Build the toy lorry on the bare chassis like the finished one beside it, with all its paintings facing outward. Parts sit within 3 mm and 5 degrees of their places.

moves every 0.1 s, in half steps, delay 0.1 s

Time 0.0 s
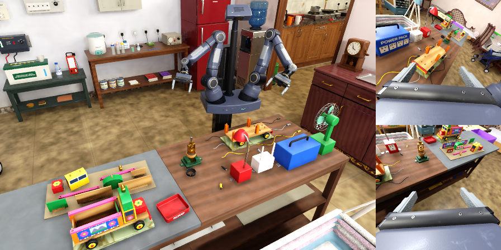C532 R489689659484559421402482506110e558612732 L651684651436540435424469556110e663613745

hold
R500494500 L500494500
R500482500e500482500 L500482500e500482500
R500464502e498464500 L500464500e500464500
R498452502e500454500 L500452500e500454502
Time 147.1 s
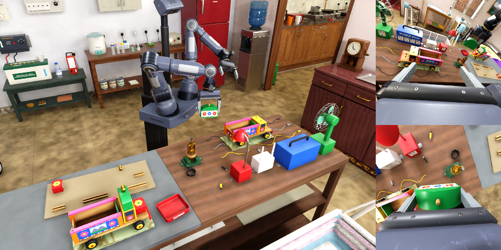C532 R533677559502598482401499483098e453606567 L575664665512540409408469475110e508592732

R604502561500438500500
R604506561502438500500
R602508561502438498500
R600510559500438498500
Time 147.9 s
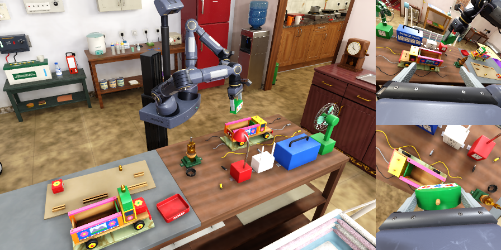C532 R580682585515599492457499410098e499629559 L575664665512540409408469475110e508593732

R598526557502438498500
R596532555502438498500
R594538555500438498500
R592544553500438498500
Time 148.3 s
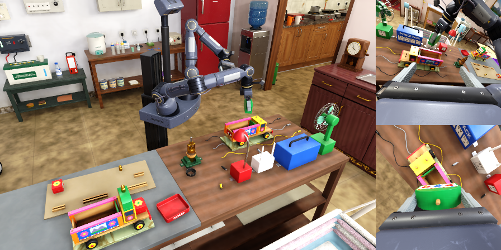C532 R598688596517599499496500400098e513637565 L575664665512540409408469475110e507593732

R580548547500444498500
R569550540500450498500
R555550528500464498500
R543550521500476498500
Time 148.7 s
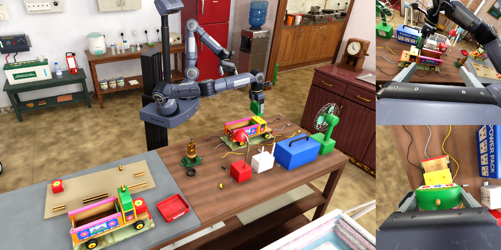C532 R614698606516599505534500406098e529648578 L575664665512540409408469475110e507593732

R528542513500488498500
R516530507
R506516504
hold
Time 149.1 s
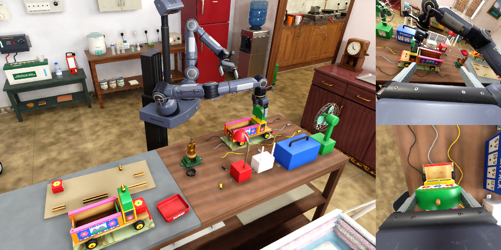C532 R620707609516599506542499409098e535655586 L575664665511540409408469475110e507593732

hold
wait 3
R496496498
R494498496
hold
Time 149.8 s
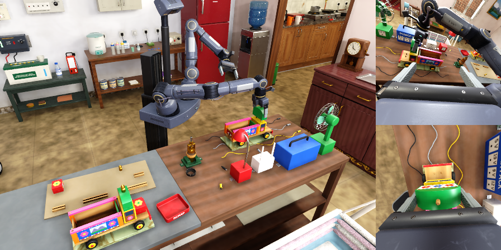C532 R620707609516599506541499409098e535655586 L575664665511540409408469475110e507593732

hold
hold
hold
R496500498502500500500
R496502496
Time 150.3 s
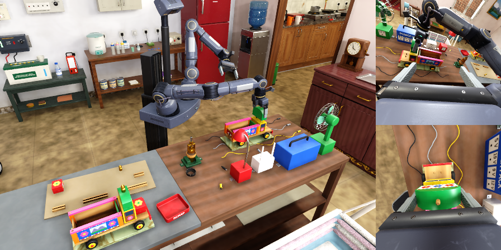C532 R620707608516598507541500409098e534655585 L575664665511540409408469475110e507593732

R498506496502502500500
R498508498
R496510498
R496510498
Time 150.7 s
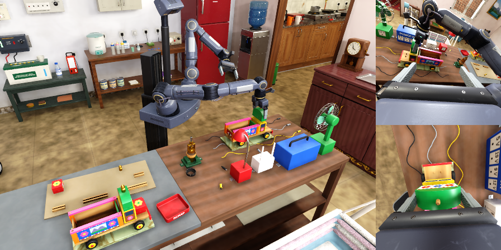C532 R620710608516598508541500409098e534656584 L575664665511540409408469475110e507593732

R498510500
R498510500
R498508500
hold
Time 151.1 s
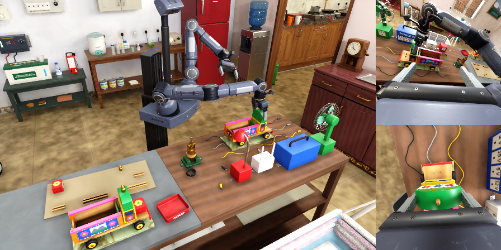C532 R620712608516598507541500409098e534657584 L575664665511540409408469475110e507593732

hold
R496496500500500500510
R496498500
hold
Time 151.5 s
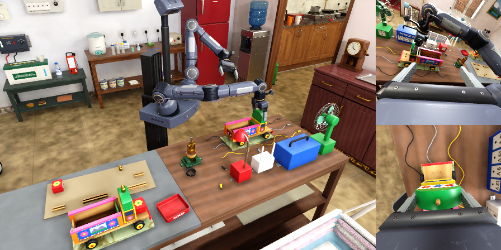C532 R620712608516598507540500409099e534658584 L575664665511540409408469475110e507593732

hold
hold
R498492498
R496482498
R494468498
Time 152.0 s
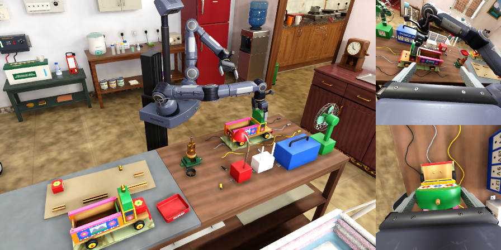C532 R620712607516598507540501409108e534657584 L575664665511540409408469475110e507593732

R494454498
R492440498
R492430498
R492432496
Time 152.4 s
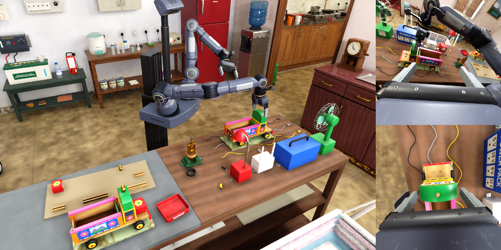C532 R619701607516598507540500409108e533651585 L575664665511540409408469475110e507593732

R492446496
R494466498
R496482500
hold
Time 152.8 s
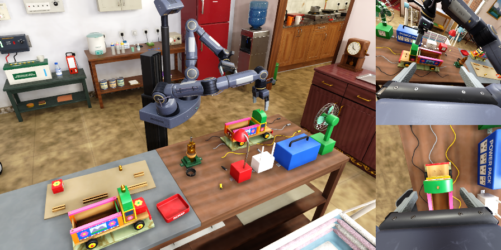C532 R618692607516598508541501409108e533648586 L575664665511540409408469475110e508593732

hold
R496498496500500500460
R489492476500504498460
R483486457502512498460
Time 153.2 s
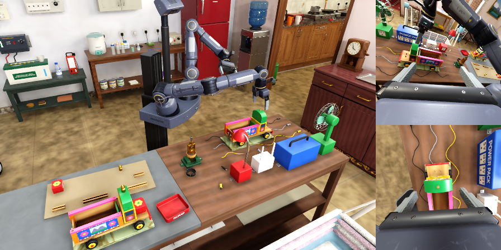C532 R618691606516598507540500409108e533648586 L575664665511540409408469475110e508593732

R478482447502524496500
R476482445502536494460
R470482445502542492460
R464482443502546492465
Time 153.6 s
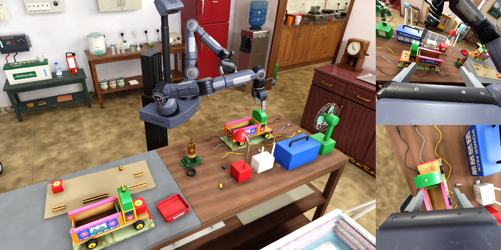C532 R614688595521598505521500402068e527645577 L575664665511540409408469475110e508593732

R460482445500548492500
R458482445500550492500e450480454
R454484448500550492500
R452484448500550492500
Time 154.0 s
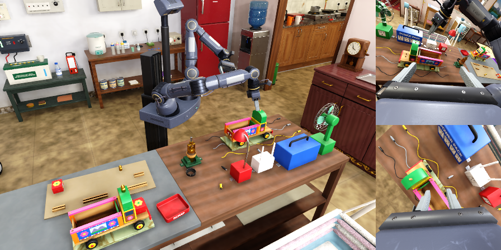C532 R606684583527596497486500401040e516640566 L575664665511540409408469475110e508593732

R448484450498548494500
R446486452498548494500
R444488452496548494500
R442488450496548494500
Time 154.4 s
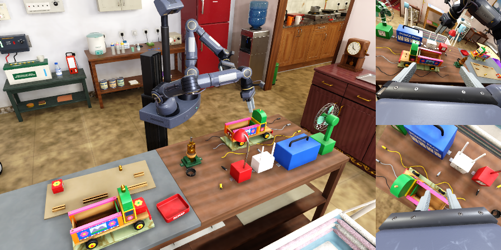C532 R594682572529594484449501414040e502632559 L575664665511540409408469475110e508593732

R438486450494550494500
R434488452494550494500
R428490452494550494500
R426490452494548496500
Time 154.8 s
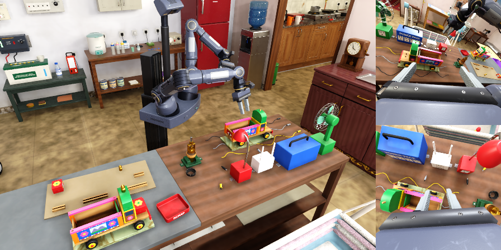C532 R582680562525592471424500435040e493626558 L575664665511540409408469475110e508593732

R424490453494548496500e452474500
R420492453494548496500e452476502
R414492453492550498500e450472506
R410494453492550500500e452470510
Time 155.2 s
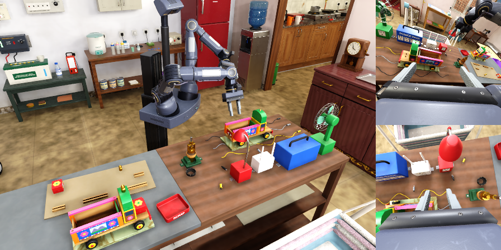C532 R564678551514590458405501469040e479618558 L575664665511540409408469475110e508593732

R406496453492548498500e448470512
R400498453492548500500e445472516
R390500454492550500500e445472520
R386500454492548502500
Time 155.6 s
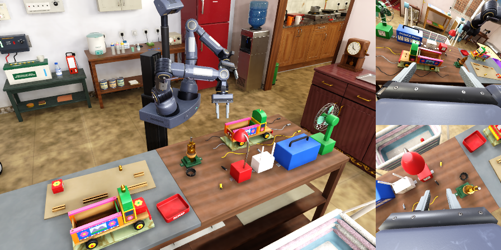C532 R543678541498587451400501505040e467612561 L575664665511540409408469475110e508593732

R378504454492548502500
R372508454492550502500
R366512456492548502500
R356516457494548504500
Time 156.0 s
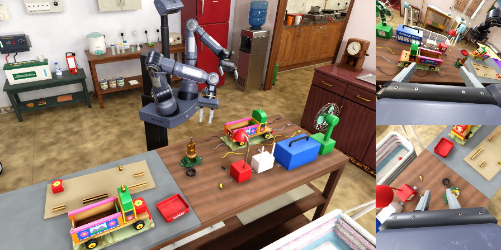C532 R520679532482584450406501535040e458606567 L575664665511540409408469475110e508592732

R357522461494544504500
R361526465494540504500
R357532469494538506500
R361534473496534504500
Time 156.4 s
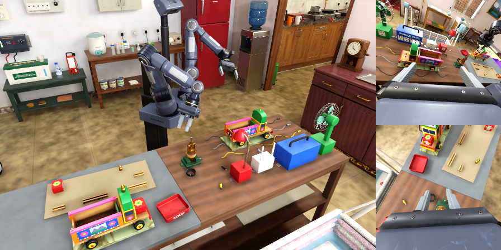C532 R490684524464582455422500562040e448600577 L575664665511540409408469475110e508592732

R357542475496534504500
R361548481496532504500
R365554485496528504500e484506495
R368560488498526504500
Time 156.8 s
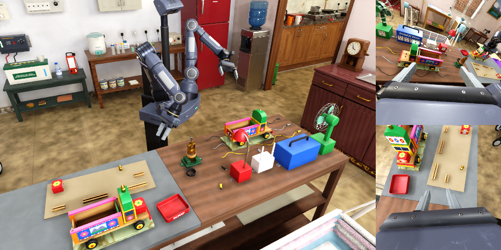C532 R458695518451579464441500581040e444599582 L575664665511540409408469475110e508592732

R372568494498524504500
R376574498498522504500
R380582504498520504500
R386586508498516504500
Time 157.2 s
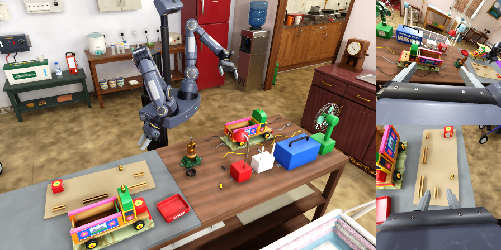C532 R434709517444578471454500589040e441602577 L574664665511540409408469475110e508592732

R400584511498510502500e462544455
R414580513
R432570514
R452556512
